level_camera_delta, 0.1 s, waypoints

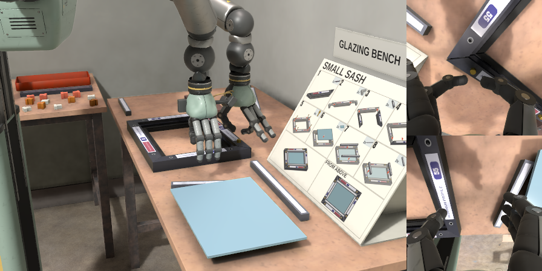R -12 468 1161, 0 100 0, 33 0 -94, 99, tips 0 -59 145, 23 58 147, 0 58 147, -23 58 147. L 96 488 1313, -1 100 -1, -80 0 59, 19, tips 0 19 129, 23 -101 131, 0 -18 131, -23 -100 132. Base. Camera 548, 0 35 94, 100 1 0

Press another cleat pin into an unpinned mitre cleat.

R500501500500500500501t500500500i500500500m500500500r500499500 L500501500500500500501t500500500i500498498m500500500r500498498 B500500500
